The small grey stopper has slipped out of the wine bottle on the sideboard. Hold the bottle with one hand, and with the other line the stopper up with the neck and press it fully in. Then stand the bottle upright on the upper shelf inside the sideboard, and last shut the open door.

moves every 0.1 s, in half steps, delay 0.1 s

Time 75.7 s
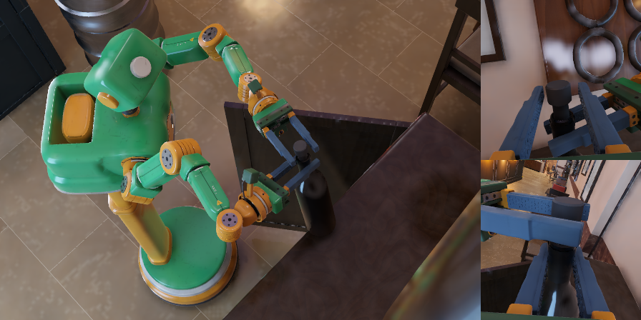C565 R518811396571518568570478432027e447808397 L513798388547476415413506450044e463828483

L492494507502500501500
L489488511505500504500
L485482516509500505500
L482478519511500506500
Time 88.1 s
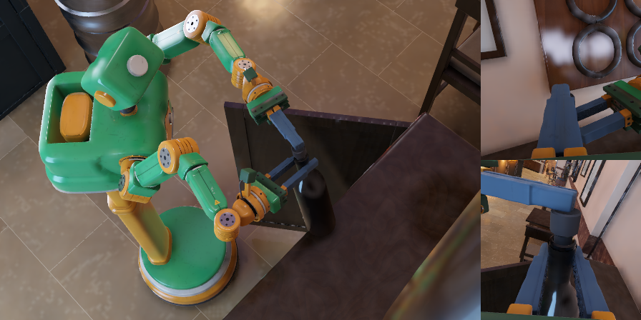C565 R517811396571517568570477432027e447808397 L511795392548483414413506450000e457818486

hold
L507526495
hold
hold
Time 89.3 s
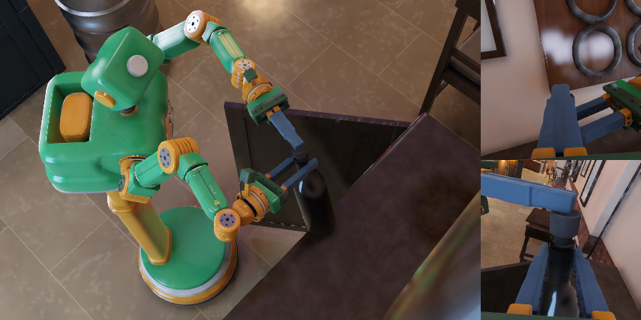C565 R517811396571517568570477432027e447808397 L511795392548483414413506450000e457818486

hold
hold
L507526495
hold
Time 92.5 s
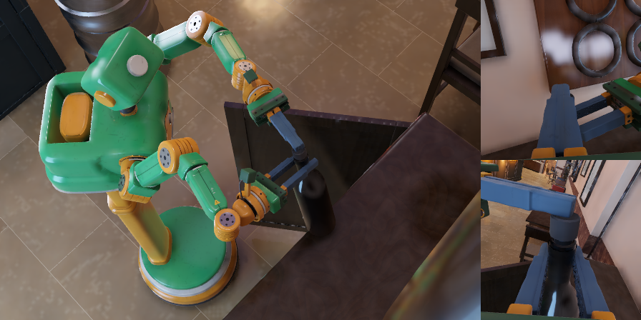C565 R517811396571517568570477432027e447808397 L511796392548483414413506450000e458819487

hold
hold
L508526496
hold
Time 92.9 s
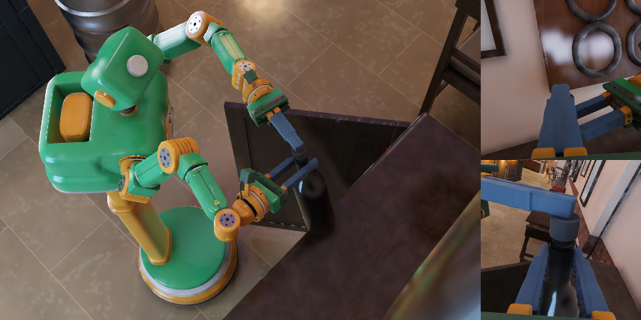C565 R517811396571517568570477432027e447808397 L511796392548483414413506450000e458819486

hold
L508526493
hold
hold
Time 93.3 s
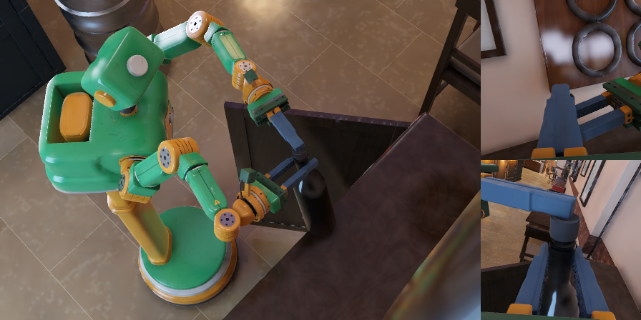C565 R517811396571517568570477432027e447808397 L511796392548483414413506450000e458819487

hold
hold
hold
L509526495
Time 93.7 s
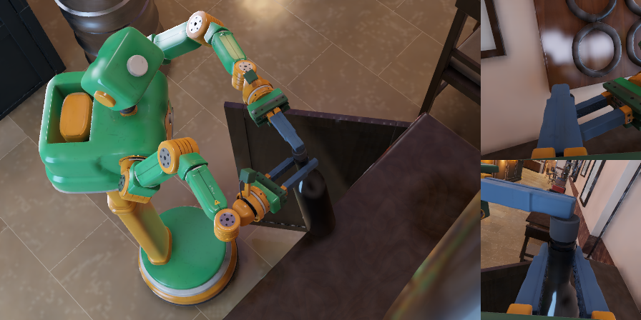C565 R517811396571517568570477432027e447808397 L511797392548483414413506450000e458819487

hold
L507526495
hold
L508526493
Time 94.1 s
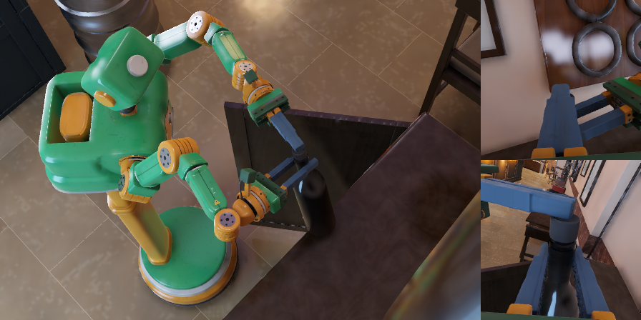C565 R517811396571517568570477432027e447808397 L511797392548483414413506450000e458820487

hold
hold
hold
hold
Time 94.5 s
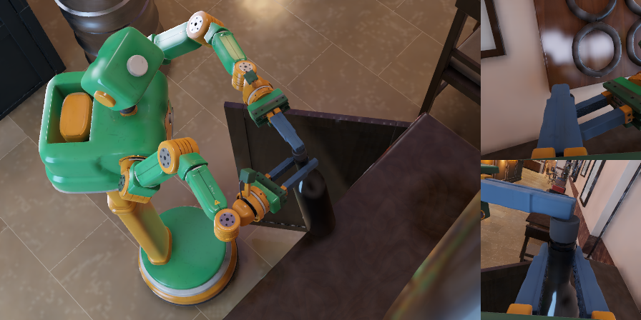C565 R517811396571517568570477432027e447808397 L511797392548483414413506450000e458820487

L508528496
hold
hold
hold
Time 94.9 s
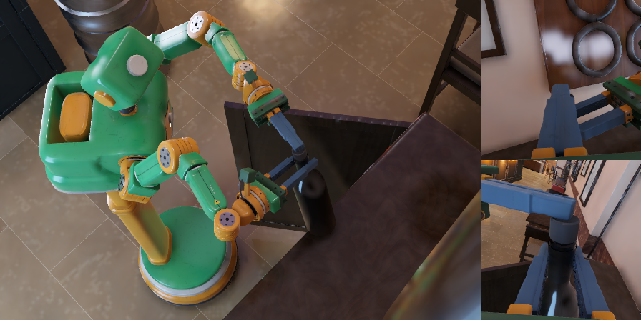C565 R517811396571517568570477432027e447808397 L511797392548483414413506450000e459820487

hold
hold
hold
hold
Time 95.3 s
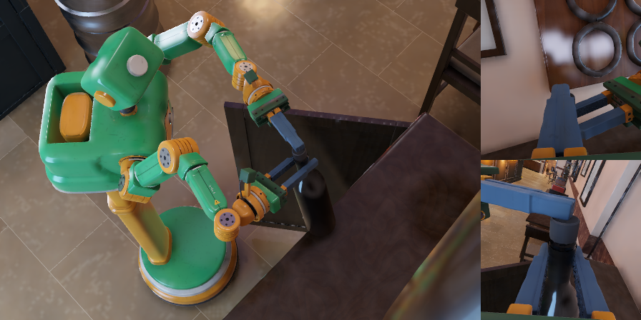C565 R517811396571517568570477432027e447808397 L511797392548483414413506450000e459820487

hold
L508526493
hold
hold
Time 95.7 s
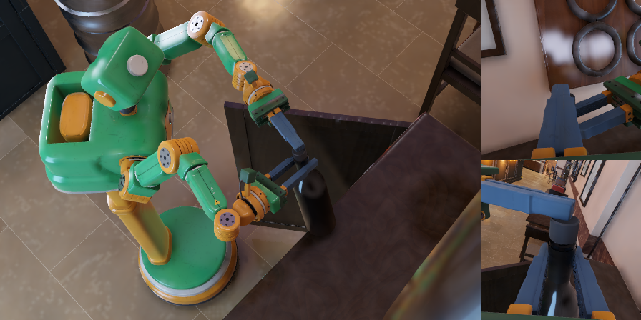C565 R517811396571517568570477432027e447808397 L511797392548483414413506450000e459820487

L508528493
hold
hold
hold
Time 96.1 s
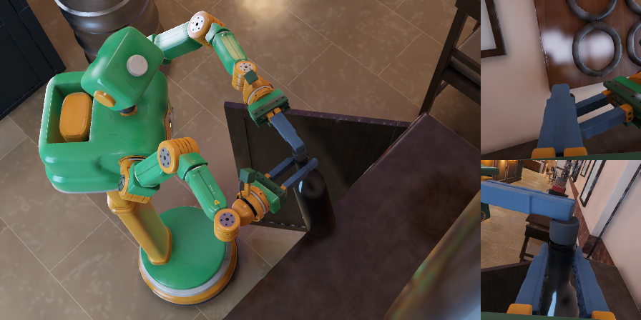C565 R517811396571517568570477432027e447808397 L511797392548483414413506450000e459821487

hold
hold
hold
hold
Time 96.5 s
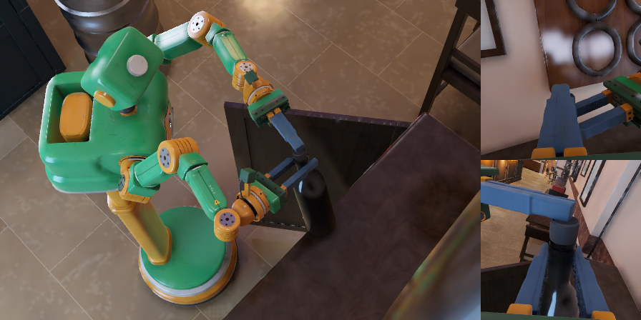C565 R517811396571517568570477432027e447808397 L511797392548483414413506450000e459821487

hold
hold
hold
L508528493
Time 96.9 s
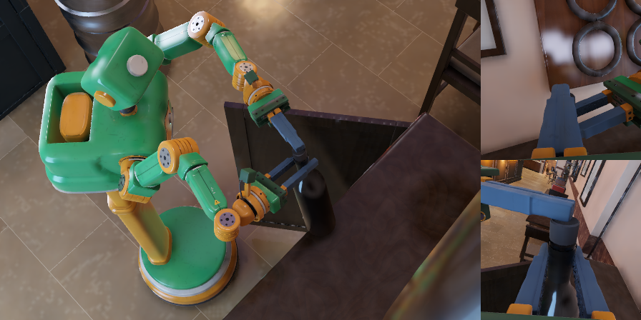C565 R517811396571517568570477432027e447808397 L511797392548483414413506450000e459821487

hold
hold
hold
hold
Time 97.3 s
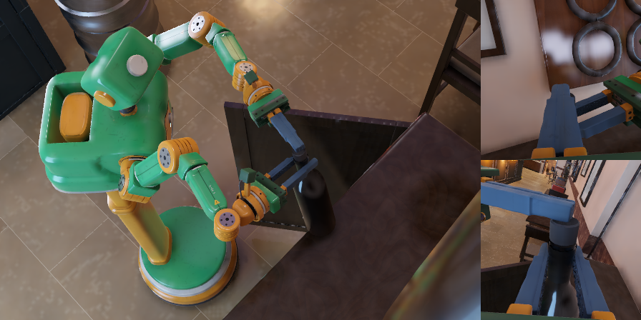C565 R517811396571517568570477432027e447808397 L511798392548483414413506450000e459821487

hold
hold
hold
L509528492
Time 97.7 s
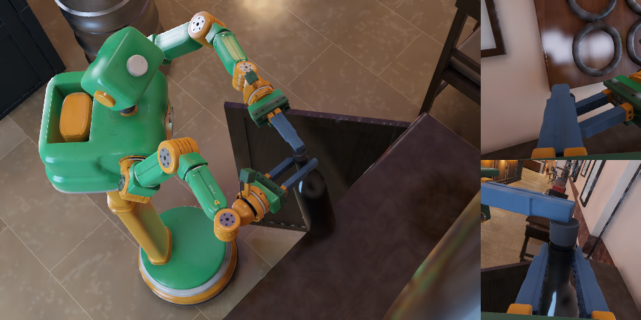C565 R517811396571517568570477432027e447808397 L511798392548483414413506450000e459821487

hold
hold
hold
hold
